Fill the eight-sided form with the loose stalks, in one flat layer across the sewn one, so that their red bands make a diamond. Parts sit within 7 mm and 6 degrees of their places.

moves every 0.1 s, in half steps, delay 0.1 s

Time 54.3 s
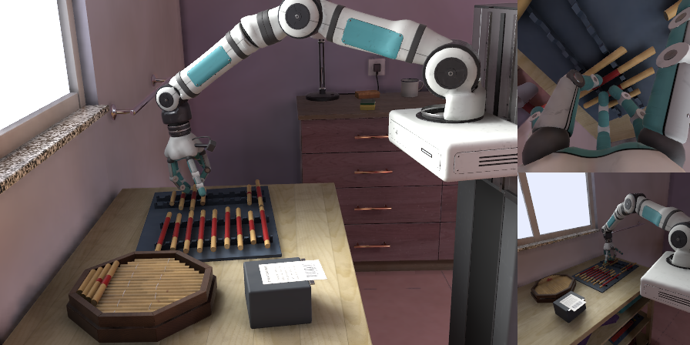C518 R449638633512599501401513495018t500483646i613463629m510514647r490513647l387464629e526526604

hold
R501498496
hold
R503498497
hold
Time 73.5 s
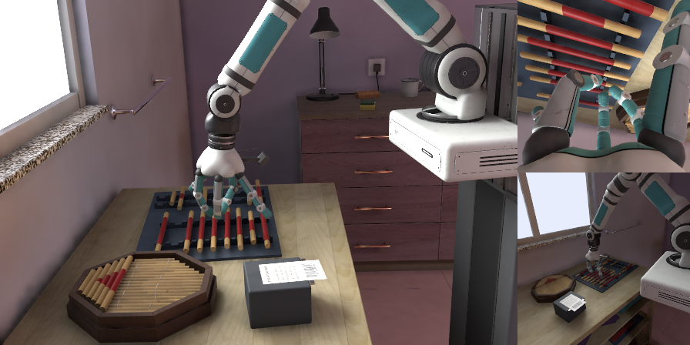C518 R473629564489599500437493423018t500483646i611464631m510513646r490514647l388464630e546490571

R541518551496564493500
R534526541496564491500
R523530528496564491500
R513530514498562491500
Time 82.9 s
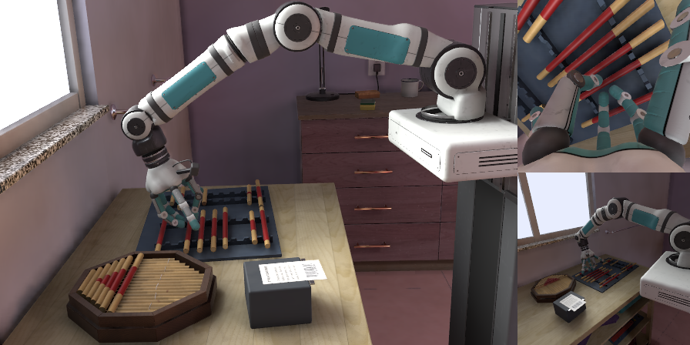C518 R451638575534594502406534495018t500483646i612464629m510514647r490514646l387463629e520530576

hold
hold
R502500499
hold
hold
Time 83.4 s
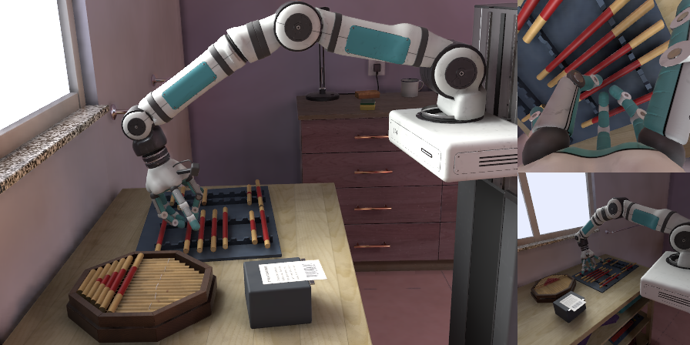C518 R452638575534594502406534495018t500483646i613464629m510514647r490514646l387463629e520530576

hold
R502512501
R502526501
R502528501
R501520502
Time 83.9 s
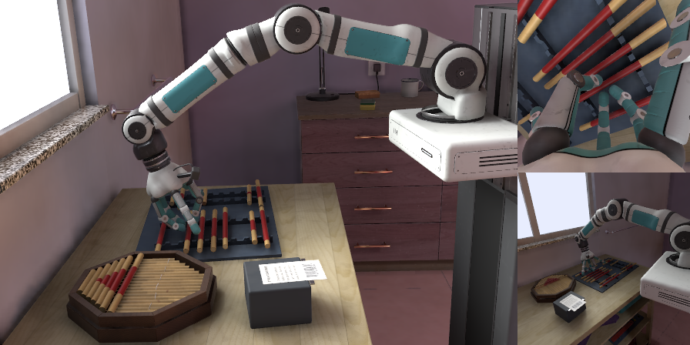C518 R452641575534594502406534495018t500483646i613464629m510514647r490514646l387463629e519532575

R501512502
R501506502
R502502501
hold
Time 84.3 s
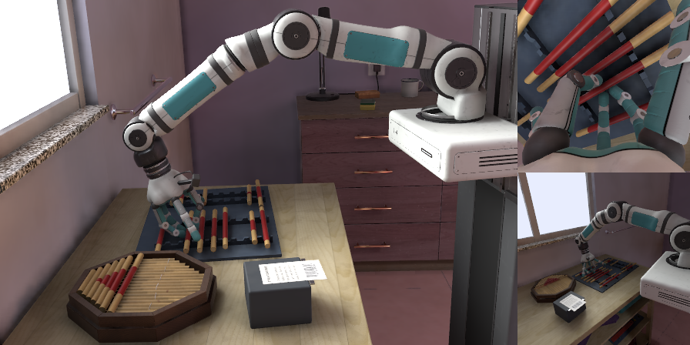C518 R452644575534594502406534495018t500483646i613464629m510514647r490514646l387463629e519534575

Rt500501500m498498500r501499500
Rt500505500m497496499r503496500
hold
Rt500501499m498498499r501499499
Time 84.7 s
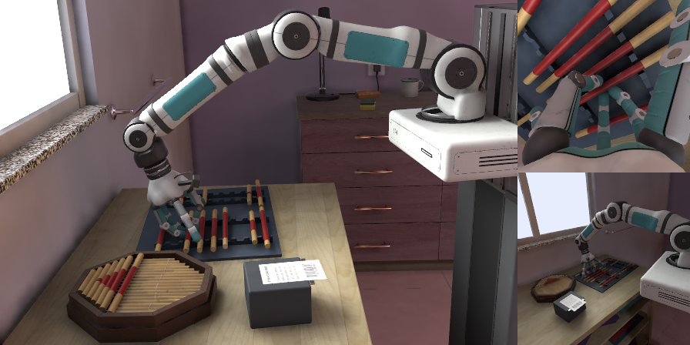C518 R452644575534594502406534495014t500485647i613464629m509512647r491512647l387463629e519534575

Rt500504498i497501503m497496498r502497498l504501503
Rt500504497i494502505l506502505
Rt500505498l506502505
R502492501i494502505l506502505
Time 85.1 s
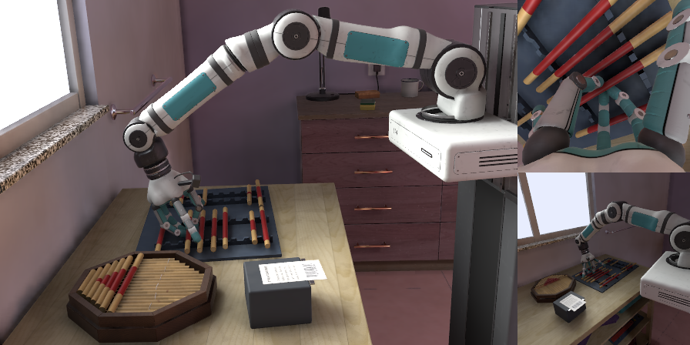C518 R452644575534594502406534495011t500486646i611464631m507511646r492511646l390464632e519534575

R502484501i494502505m498496498l506502505
R502470501i494502505l506502505
R502462501i494502504l506502504
R501472502i497501502m499496498l505502504
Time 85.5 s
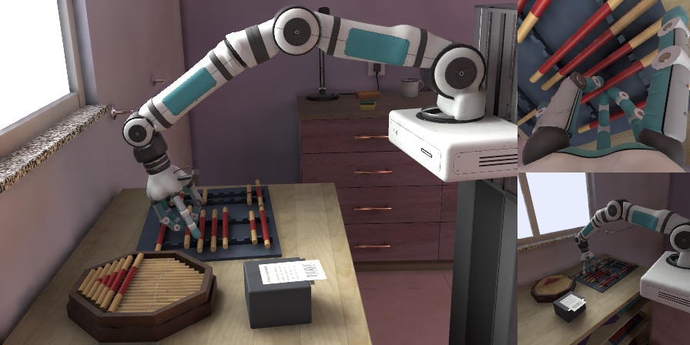C518 R452641575534594502406534495011t500486646i603467637m507511646r492511646l397466637e519532575

R501488502
Ri497501502r501497499l503502502
Rl500501500
R502496499
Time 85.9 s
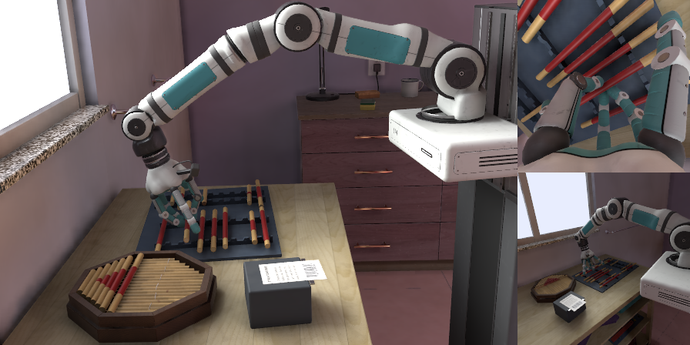C518 R451638575534594502406534495011t500486646i599468640m508510646r492511646l402468641e520530575

R504478495499500510500l501500500
R502460486500502521500
R495452459499504525500
R489460428499504525500
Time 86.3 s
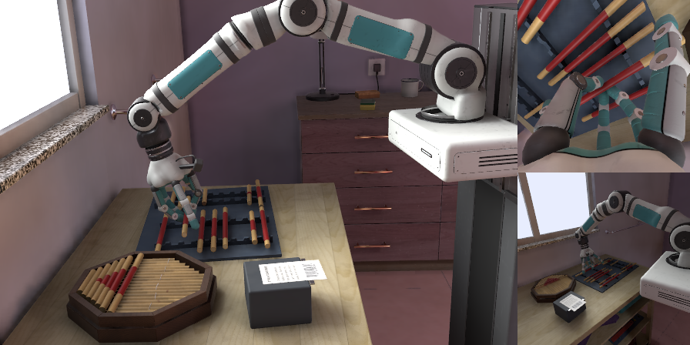C518 R451634574527596502404527496011t500486646i597469641m508510646r492511646l403469641e523522575

R485474408499504525500
R483484401499504525500
R481492399499504527500
R484496398499504527500
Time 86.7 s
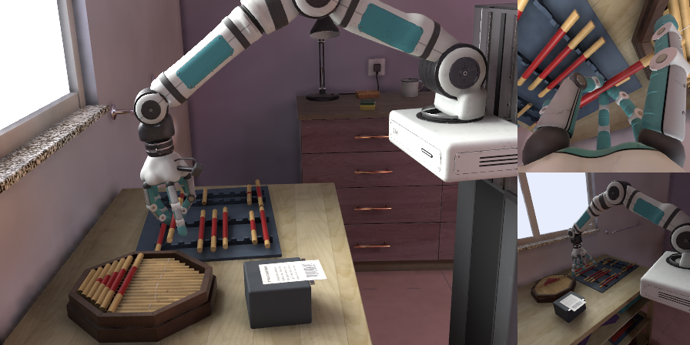C518 R447628553507600501400507499011t500486646i597469641m508510646r492511646l404469641e528513567

R483498399497502524500
R483498399497502524500
R483498399497504526500t500505497r500497498l501500501
R483498399497504526500
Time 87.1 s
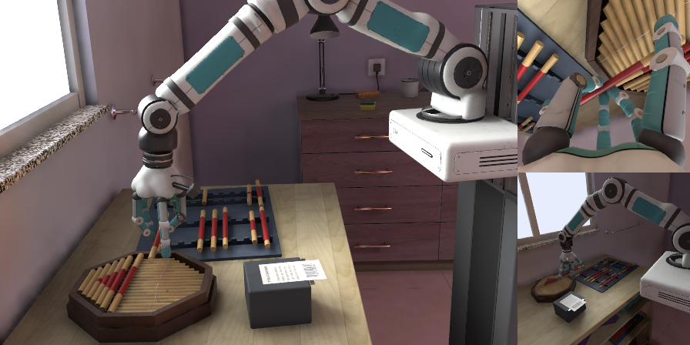C518 R442628531488599500401488501011t500486646i597469641m508510646r492511646l404469641e531511557

R483502401497504526500
R481510405497504526500
R483520420497502524500
R484526441498502522500
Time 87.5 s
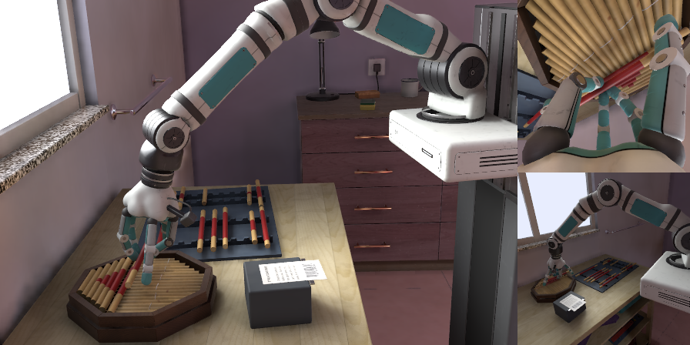C518 R437630509470595500405470505011t500486646i597469641m508510646r492511646l404469642e534513546

R490526470498502514500
R495518490
R498508501
hold
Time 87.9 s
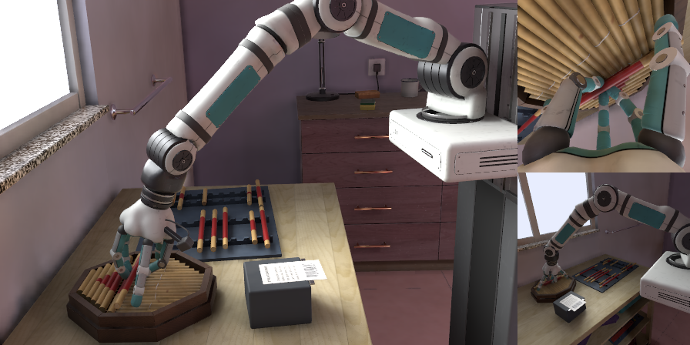C518 R435635503463593499407463506011t500486646i597469641m508510646r492511646l405469642e533518541

hold
R503498503
Rt500503499m500497499r500498500
R503500503t500501500m500499500r500499500
R501502502t500499500m500501500r500501500
Rm500501500
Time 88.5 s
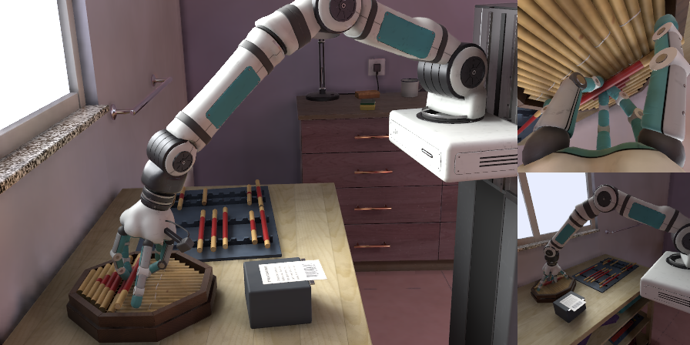C518 R435635503462593499407463506011t500486647i597469641m508511647r492511646l405469642e533518541

R499498504t500499499m501501499r499501499
R497498503m501501500r499501500
R491498504498500499500t500497500m502502500r497503500
R489498503t500497500m502503500
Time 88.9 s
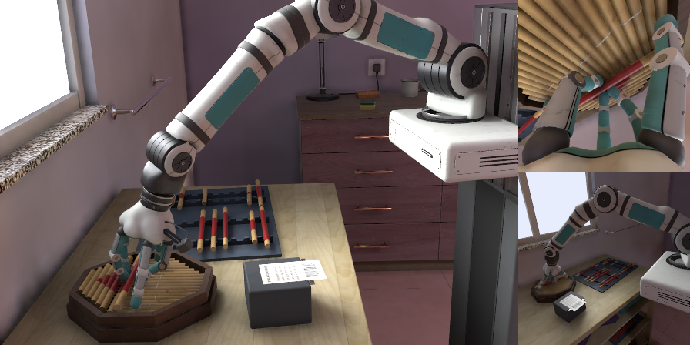C518 R434636503462593499407463506014t500484646i597469641m508512646r492512645l405469642e533519541

R489498503m502502500r499501500
R496496501
R502492501
R503484503
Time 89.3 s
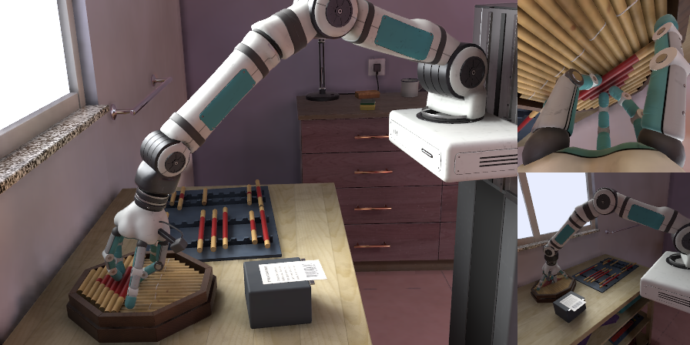C518 R432636504463593499407463506019t500482646i597469641m510514646r490514646l404469642e532520542

R504478507i504499497m501501500r500501500l495499497
R503472526501498496500i510497493r499501500l489497493
R504468551501496490500i511496492r499501501l488496492
R503472578500496485500t500499501i511496491r499501501l490497492
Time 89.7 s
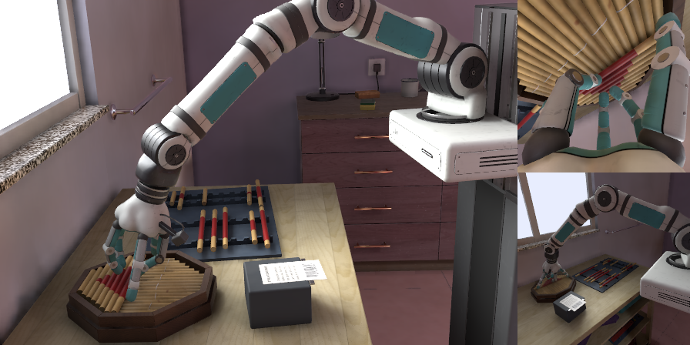C518 R432632505464593499407464505020t500481646i600468639m511515646r490514646l400468640e532517543

R503482597501498482500i507497494r499501501l494498495
R506490604503498482500m500501500l494498495
R505494606503496482500i503499497
R505496606501496482500
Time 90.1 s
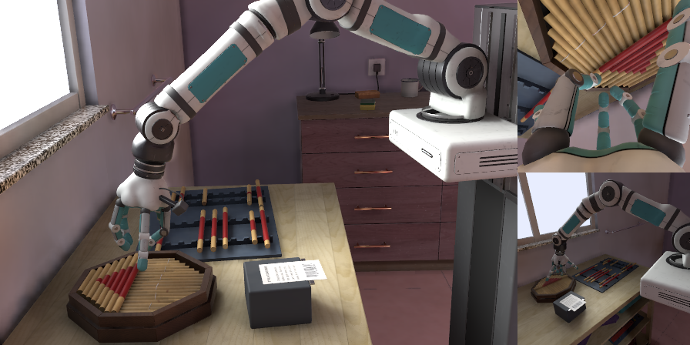C518 R433628524475597499403475503022t500480647i612464630m511515646r489515647l390464632e531513553

R503496605501496482500l499499498
R503498605502496484500i503499497
R506500604502498484500i503499498l498499498
R508502604501498482500l498499498
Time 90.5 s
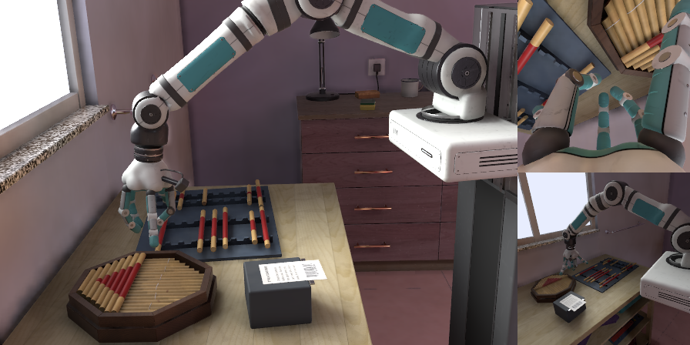C518 R434628546488599499401488499023t500480647i610464632m511516646r489515647l390464632e528513563

R506508604501496482500
R504522595501496482500l497499497
R502532580503496482500i501500499
R503538549502496484500
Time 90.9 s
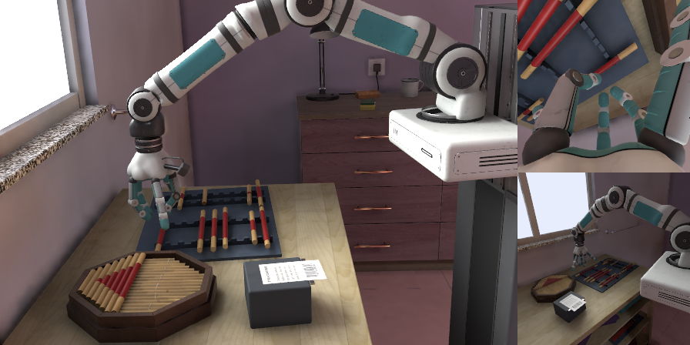C518 R436630568501600500400501497023t500480647i612463629m511516646r489515647l390464631e524518573

R502536521500496485500
R502522507501498490500l498500498
hold
hold
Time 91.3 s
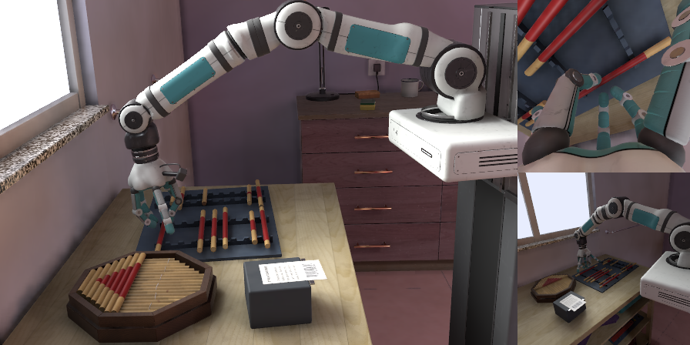C518 R436638575512599500401512494023t500480647i613463629m511516646r489515647l388463630e520529576

hold
R500512500l497499497
R500524500
R502526501
